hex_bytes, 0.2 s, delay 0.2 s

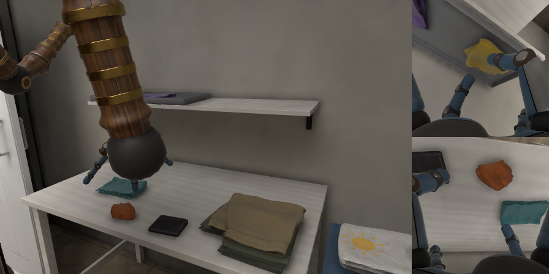R -280 373 920, -1 99 13, -39 -13 91, 139, tips 0 -79 179, 146 0 157, 0 79 179, -146 0 158. L -490 29 1405, 32 89 34, -60 47 -65, 40, tips 0 30 179, 146 0 157, 0 -30 179, -146 0 157. Base. Camera 545, -1 25 97, 100 3 0

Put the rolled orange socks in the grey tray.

84083A87E8358088384978008008008008008008008008008008008008047FC802800800800CB6800800800800800800800800800800800800800800800
